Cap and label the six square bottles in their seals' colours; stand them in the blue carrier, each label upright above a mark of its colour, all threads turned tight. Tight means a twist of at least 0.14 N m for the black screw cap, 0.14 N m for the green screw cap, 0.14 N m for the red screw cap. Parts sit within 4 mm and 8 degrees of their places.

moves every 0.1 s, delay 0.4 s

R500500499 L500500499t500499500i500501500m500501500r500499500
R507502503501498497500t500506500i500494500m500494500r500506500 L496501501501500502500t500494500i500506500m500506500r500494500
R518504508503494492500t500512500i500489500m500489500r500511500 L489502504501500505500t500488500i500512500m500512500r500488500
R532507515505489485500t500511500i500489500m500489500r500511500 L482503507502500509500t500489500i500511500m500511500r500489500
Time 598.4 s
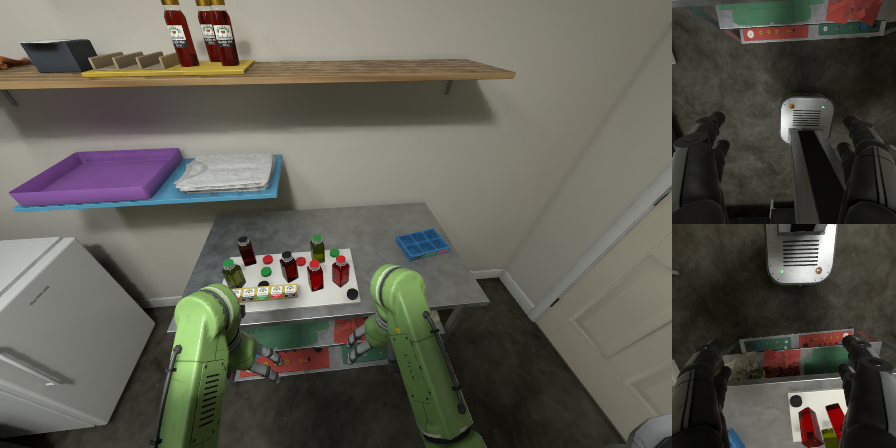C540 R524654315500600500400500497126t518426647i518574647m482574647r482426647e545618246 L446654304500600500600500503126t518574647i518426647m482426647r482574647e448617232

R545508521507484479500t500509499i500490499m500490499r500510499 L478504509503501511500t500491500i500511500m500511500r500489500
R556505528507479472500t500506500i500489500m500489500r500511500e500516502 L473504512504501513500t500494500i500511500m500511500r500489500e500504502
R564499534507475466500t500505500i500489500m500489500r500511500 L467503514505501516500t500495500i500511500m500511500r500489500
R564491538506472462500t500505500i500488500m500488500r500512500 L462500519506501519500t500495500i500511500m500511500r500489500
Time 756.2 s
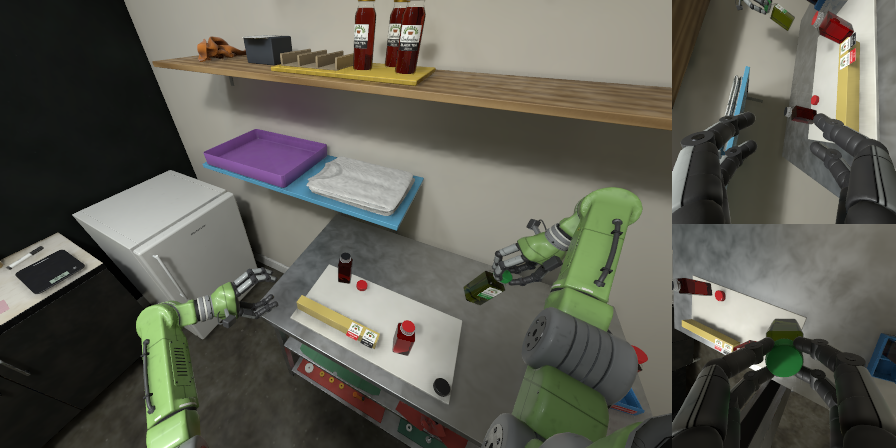C540 R613631354472595513594529486020t518482646i518518646m482519645r482481645e582592288 L451646353585522549495594466065t519540647i518460647m482460647r482540646e437632256

R542496469497503493500i508472486m507469484r508528486
R542497469497503493500i508472486m507469484r508528486
R541497469497503494500i508472487m507469485r508528487
R541497468497503494500i508472487m507469485r508528487
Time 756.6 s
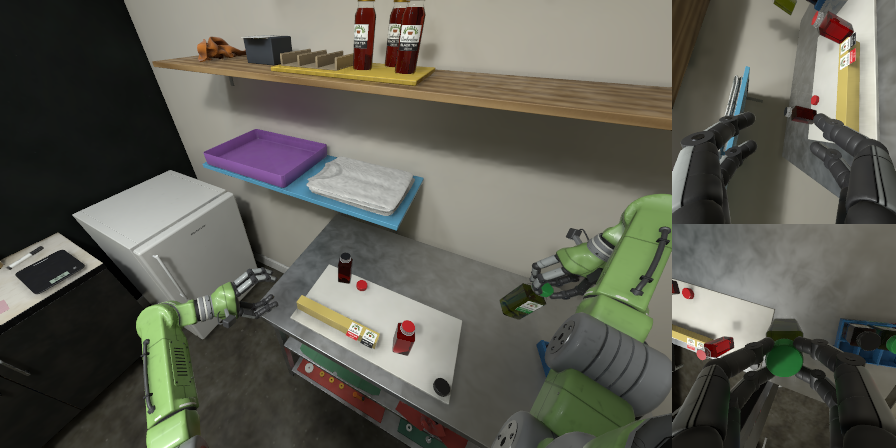C540 R632631343482598511596520480020t518482646i518518645m482519645r482481645e589590285 L451646353585522549495594466065t519540647i518460647m482460647r482540646e437633256

R541498468497503493500i508472486m507469484r508528486
R540502469497503493500i508472486m507469484r508528486e517500493
R538509471496503494500i508472486m507469484r508528486e515501493
R536517473496502495500i508472487m507469485r508528487
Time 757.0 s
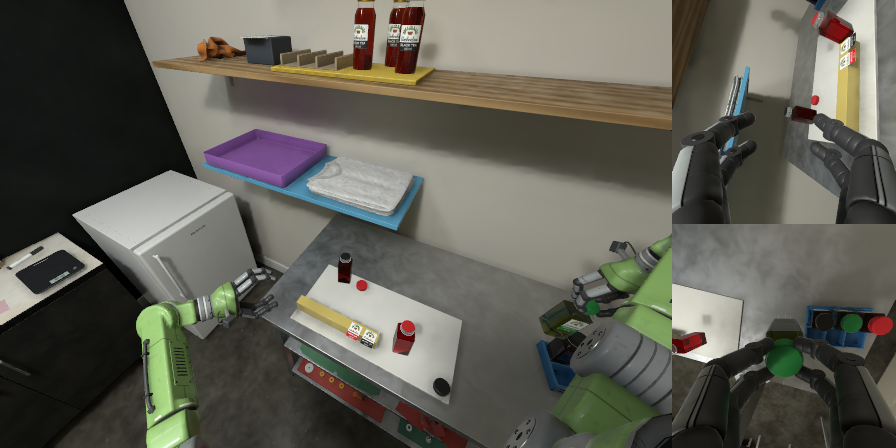C540 R650630330490599507596511475020t518482646i518518646m482519645r482481645e596590281 L451646353585522549495594466065t519540647i518460647m482460647r482540646e437632256

R530528477497502495500i508472487m507469485r508528487
R523537482498502495500t498523489i508472486m507469484r508528486
R514545488i508472486m507469484r508528486
R507544493i508472486m507469484r508528486
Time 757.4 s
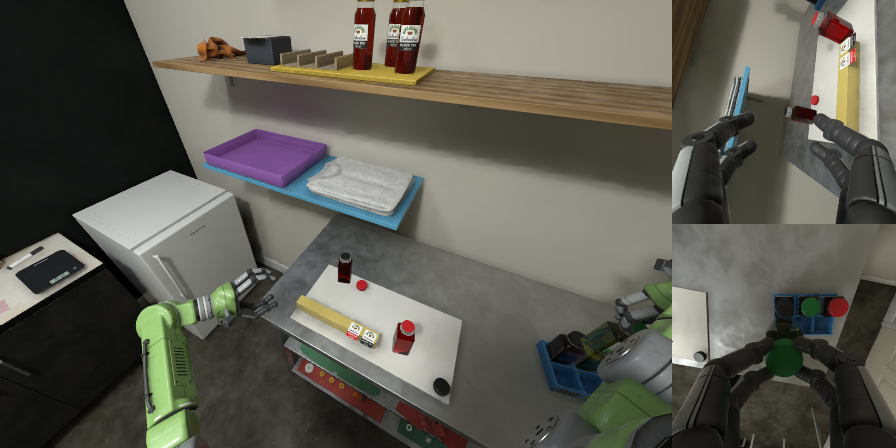C540 R668633318499600502596502471020t518482646i518518645m482519645r482481645e603589278 L451646354585522549495594466065t519540647i518460647m482460647r482540646e437632257

R501536497i508472487m507469485r508528487
R498525499i508472487m507469485r508528487
R498512500500500499500i508472486m507469484r508528486
Ri508472486m507469484r508528486
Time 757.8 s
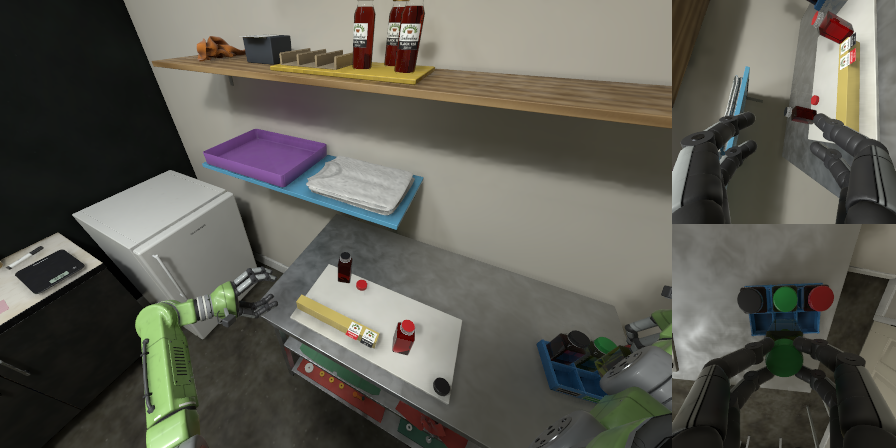C540 R677649311502600499595498469020t518483646i518518645m482519645r482481645e608597276 L451645354585522549495594466065t519540647i518460647m482460647r482540646e437632257

Ri508472487m507469485r508528486
R498498499500500499500i508472487m507469485r508528486
Ri508472487m508469485r508528486
Ri508472487m508469485r508528486
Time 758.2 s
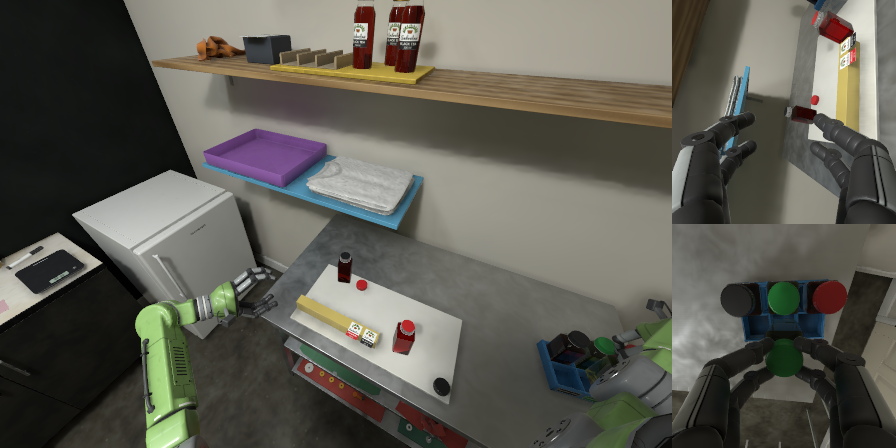C540 R677659311503600499595497469020t518483646i518518645m482519645r482481645e607603275 L451645354585522549495594466065t519540647i518460647m482460647r482540646e437632257

Ri508472487m508469485r508528486
R499499499501499500500i508472487m508469485r508528486 Lt500497500i500503500m500503500r500497500
R500504497502497502500i508472487m508469485r508528486 Lt500491500i500509500m500509500r500491500
R501510495502496503500i508472487m508469485r508528486 Lt500488500i500512500m500512500r500488500
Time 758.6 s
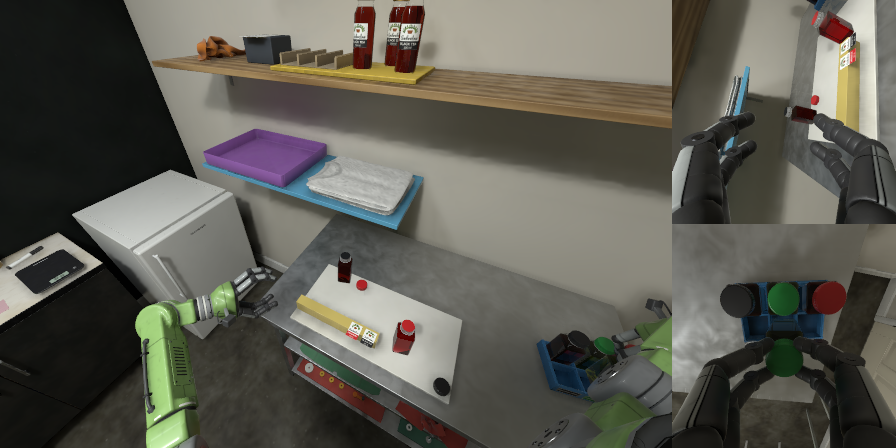C540 R677659311504600499595496469020t518483646i518518646m482519645r482481645e607603275 L451645354585522549495594466065t519540647i518460647m482460647r482540646e437632257

R501513496i508472487m508469485r508528486 Lt500488500i500512500m500512500r500488500
R501514498i508472487m508469485r508528486 Lt500487500i500512500m500512500r500488500
R499514499i508472487m508469485r508528486 Lt500487500i500513500m500513500r500488500
R498514499i508472487m508469485r508528486 Lt500494500i500507500m500507500r500490500
R498512499i508472487m508469485r508528486 Lt500495500i500506500m500506500r500495500
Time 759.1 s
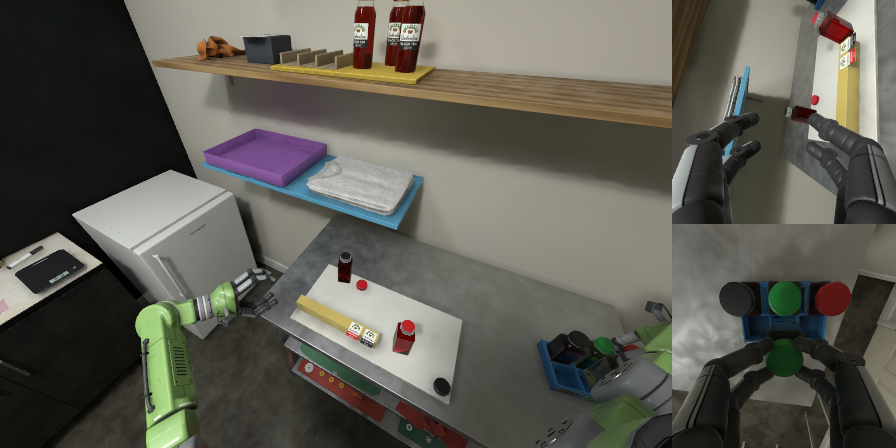C540 R678661310501600501596499472020t518483646i518518646m482519645r482481645e608603274 L451645354585522549495594466050t519532647i518467647m482467647r482533646e437632257

R499510499i508472487m508469485r508528486 Lt500497499i500503499m500503499
Ri508472487m508469485r508528486 Lt500493498i500508497m500508497r500494498
R499500499i508472487m508469485r508528486 Lt500499500i500502500m500502500r500498500
Ri508472487m508469485r508528486
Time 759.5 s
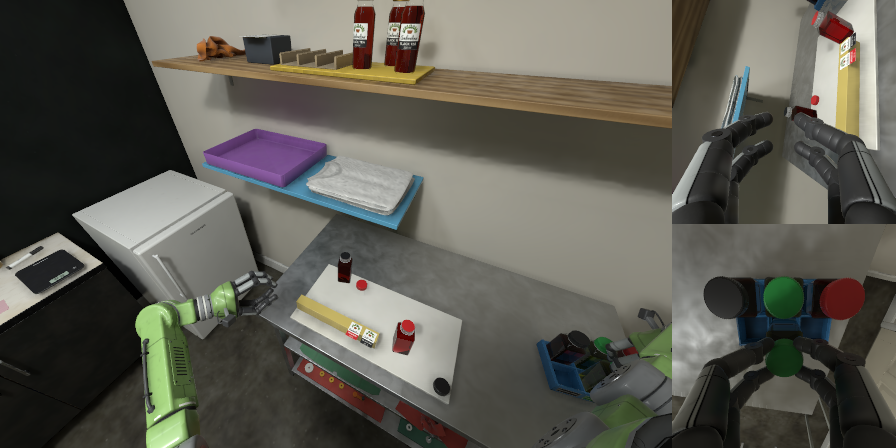C540 R678668310501600501596500472020t518483646i518518646m482519645r482481645e608605274 L451645354585522549495594466021t519518647i518481647m482481647r482519647e437632257

Ri508472487m508469485r508528486 Lt500503501
Ri508472487m508469485r508528486
Rt499516493i503479492m503477491r503521492
Rt500505498i502494498m502493498r502506498
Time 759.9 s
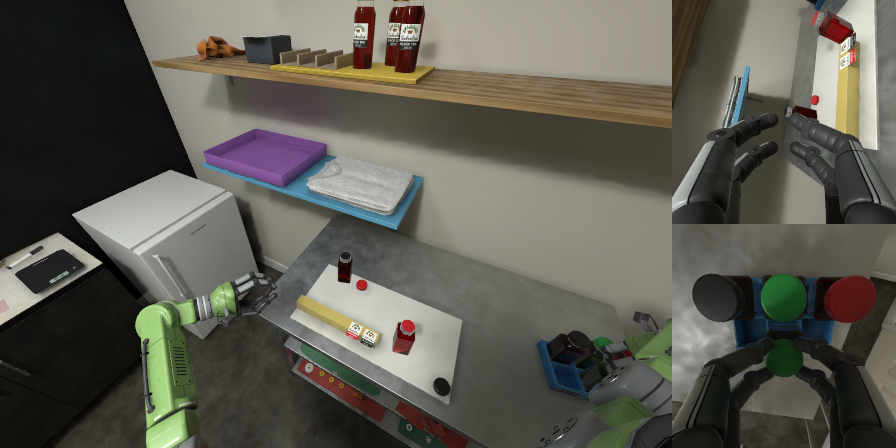C540 R678671310501600501596499472020t518483646i518518646m482519645r482481645e608606274 L451645354585522549495594466013t519514647i518485646m482485646r482515646e437632257

Rt500499500i500501500m500501500r500499500
R499500499t500499500m500501500r500499500
Rt499498500i500501500m500501500r500499500
Rt499498500i500502500m500502500r500498500
Rt499494500i500505500m500505500r500495500
Rt500493500i500506500m500506500r500493501
Rt500495500i500505500m500506500r500494501
Rt500499500i500502501m500502501r500498501
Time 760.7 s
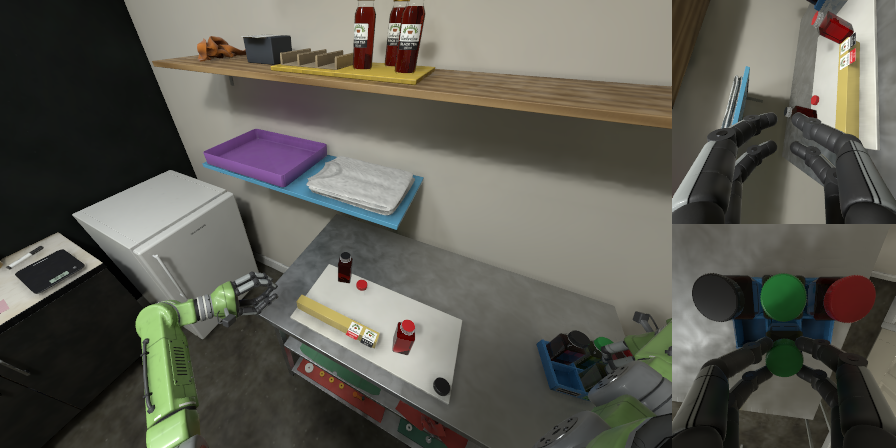C540 R678671310501600501596499472024t519480646i518521646m482522646r482479646e609606275 L451645354585522549495594466015t519516647i518485647m482485647r482515646e437632257

R499496499m500498500r500501500
R499491499i500499500
R499484499m500498500
R498476499e500495500
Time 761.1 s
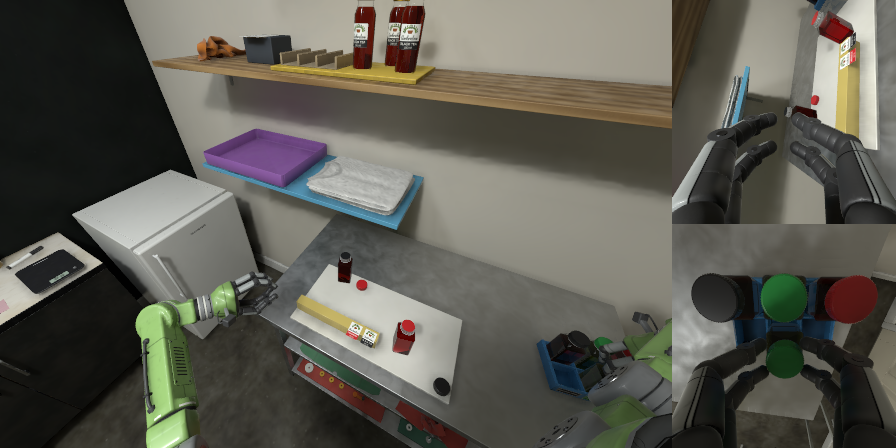C540 R678671310501600501596499472038t518473647i518527646m482528646r482473646e608606274 L451645354585522549495594466015t519516647i518485647m482485647r482515646e437632257

R498471499e501493500
R499474499e502492501
R499481499
R499490498
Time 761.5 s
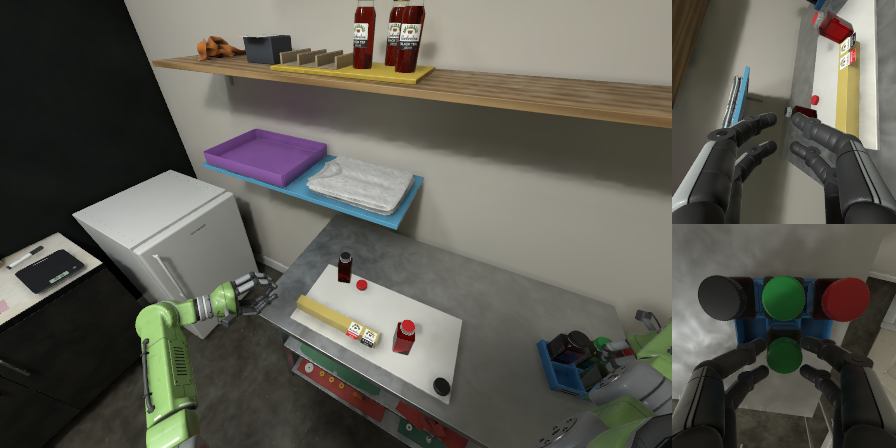C540 R678667310501600501596499472036t518474647i518526646m482526646r482474646e608605274 L451645354585522549495594466015t519516647i518485647m482485647r482515646e437632257

hold
hold
hold
B504501500
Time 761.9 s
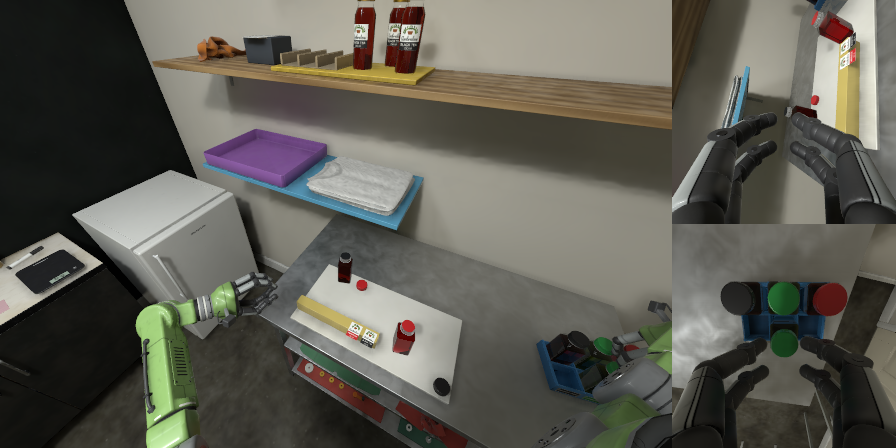C540 R678658310501600501596499472036t518474647i518526646m482526646r482474646e609603275 L451646354585522549495594466015t519516647i518485647m482485647r482515646e437632257

B515504500
B527507499
B534509499
B531509500
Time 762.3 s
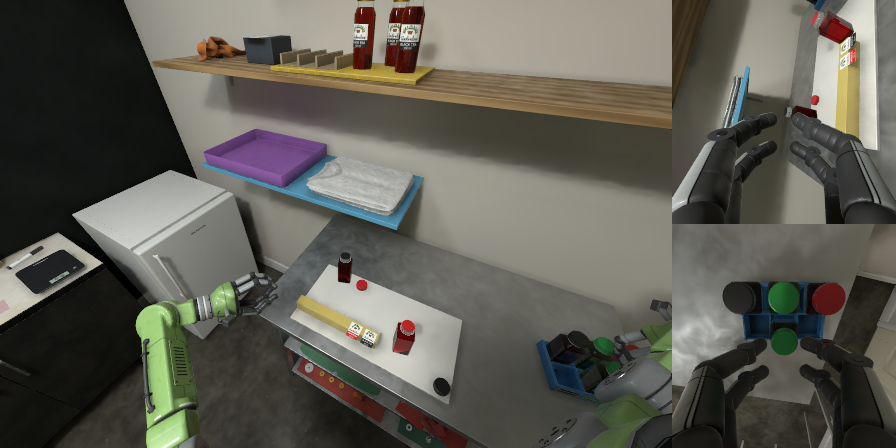C540 R678658310501600501596499472036t518474647i518526646m482526646r482474646e609603274 L451646354585522549495594466015t519516647i518485647m482485647r482515646e437632257

B520506501
hold
hold
hold
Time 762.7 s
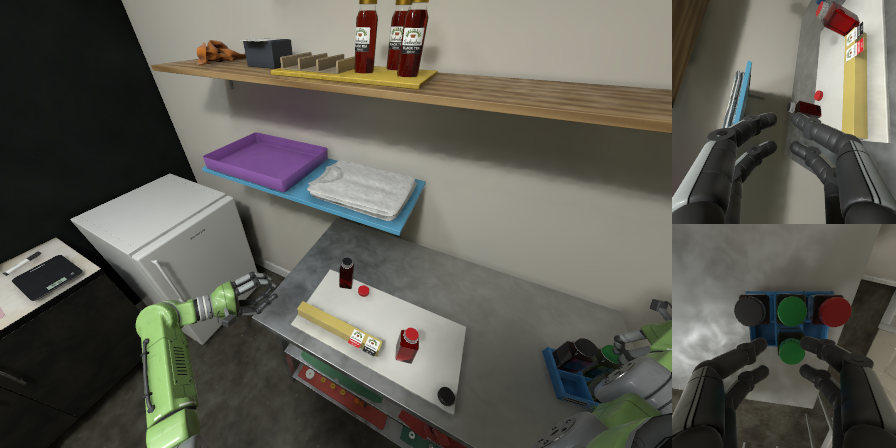C540 R678658311501600502596500472036t518474647i518526646m482526646r482474646e608603277 L451645355585522549495594467015t519516647i518485647m482485647r482515646e436633259

hold
hold
hold
hold
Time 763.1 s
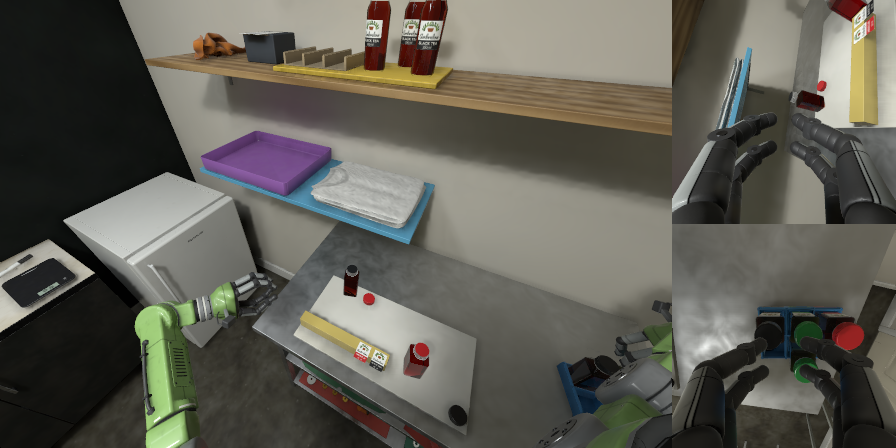C540 R679658308501600501596499472036t518474647i518526646m482526646r482474646e609603273 L451645352585522549495594466015t519516647i518485647m482485647r482515646e438632255

hold
hold
hold
R490500502500492500500t500497500i500503500m500503500r500497500 L504502495500501500500
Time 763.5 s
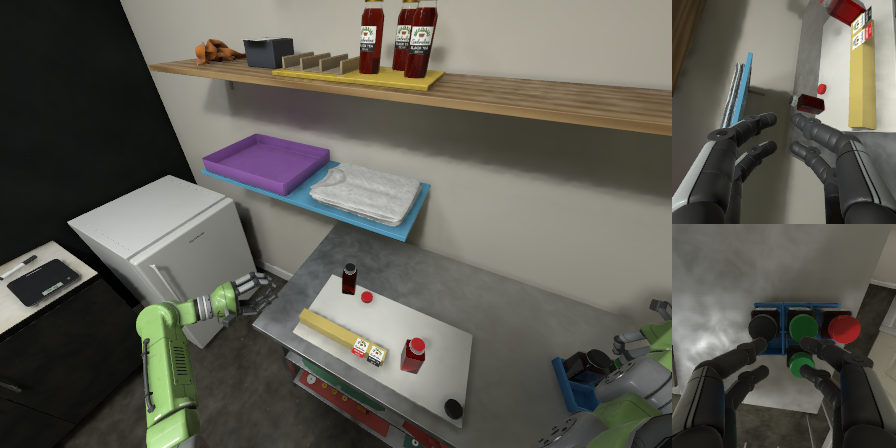C540 R678658310501600501596499472036t518474647i518526646m482526646r482474646e609603274 L451646354585522549495594466015t519516647i518485647m482485647r482515646e437632257

R477503511500482499500t500495500i500505500m500505500r500495500 L509506494500502500500
R462506519500470499500 L513510491501503500500
R451507523500460499500 L516512488501503500500
R443508524499453499500 L520513484502504500500
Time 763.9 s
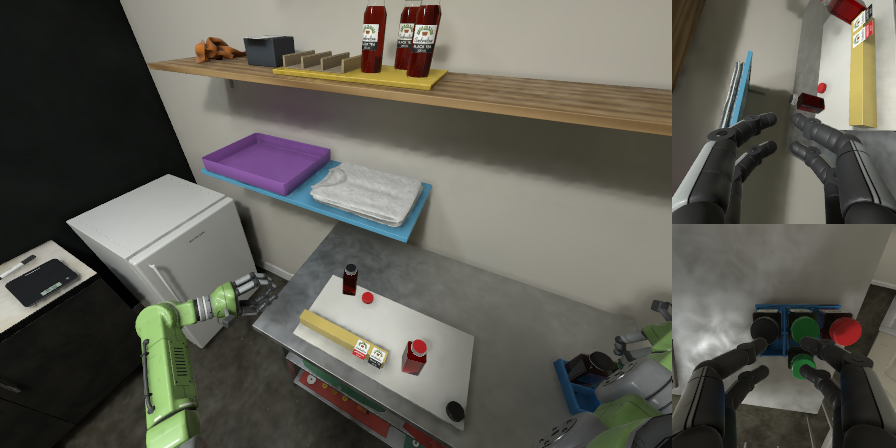C540 R678658310501600501596499473036t518474647i518526646m482526646r482474646e608603275 L451645354585522549495594466015t519516647i518485647m482485647r482515646e437633257

R441509525499450499500 L525514481502505500500
R440509526499449500500e465525504 L528516479502505500500e506502492
R440509527499449500500e481514504 L530518479502505500500e510505484
R440510527499449499500e468521503 L530519479502505500500e506504490
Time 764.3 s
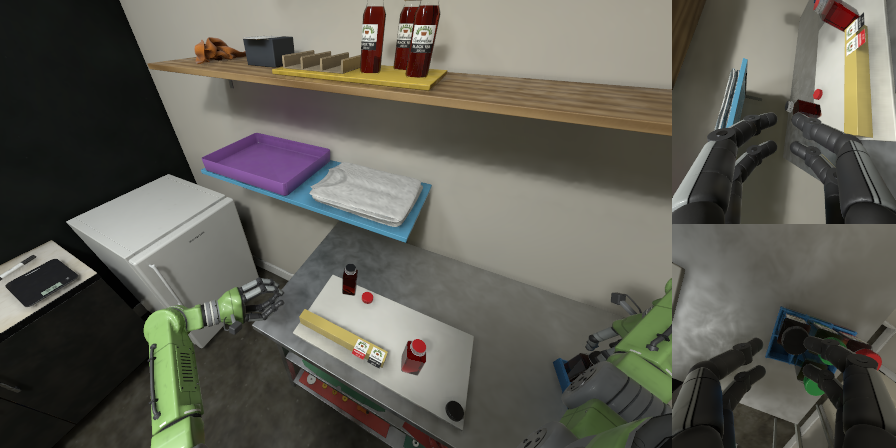C540 R665660317502600502599497512045t518469647i518530646m482531647r482469646e598611275 L457649350586522546494594467015t519516647i518485647m482485647r482515646e439634253

R439510527499449499500e481513502 L530518479503505500500e508506484
R438510527499449499500 L530518478503505499500
R439508528499449499500 L529518478503505499500
R439510527499449499500 L529519478502506499500
